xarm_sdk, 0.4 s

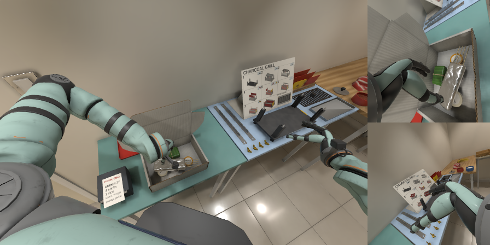R 477 -276 292, 59 69 -43, 77 -64 2, 81, tips 13 -10 103, 18 89 104, 3 90 105. L 331 172 139, -11 11 -99, -99 4 11, 62, tips 12 -2 104, 18 -77 105, 3 -76 105. Base. Head 16 49. Camera 71 21 692, 62 18 -76, 28 -96 0
right.set_servo_cartesian([476.5, -276.4, 292.2, 177.1, -64.7, 52.7])
right.set_gripper_position(850)
right.move_thumb(12.7, -10.4, 103.3)
right.move_index(17.8, 89.1, 104.3)
right.move_middle(3.4, 89.7, 105.3)
left.set_servo_cartesian([331.3, 171.6, 138.6, 173.4, 6.1, -93.1])
left.set_gripper_position(658)
left.move_thumb(12.2, -1.7, 104.4)
left.move_index(17.8, -77.0, 105.1)
left.move_middle(3.2, -76.4, 105.3)
base.move(0.0, 0.0, 0.0)
head.move(16.1, 48.9)

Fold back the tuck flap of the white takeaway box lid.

right.set_servo_cartesian([476.6, -276.6, 292.2, 177.2, -64.7, 52.7])
right.move_thumb(12.6, -10.3, 103.3)
right.move_index(17.8, 89.0, 104.3)
right.move_middle(3.4, 89.6, 105.3)
left.set_servo_cartesian([331.3, 171.0, 140.4, 173.4, 6.1, -94.4])
left.set_gripper_position(664)
left.move_thumb(12.3, -2.0, 104.4)
left.move_index(17.8, -77.2, 105.0)
left.move_middle(3.3, -76.0, 105.3)
base.move(-0.2, -0.2, 0.1)
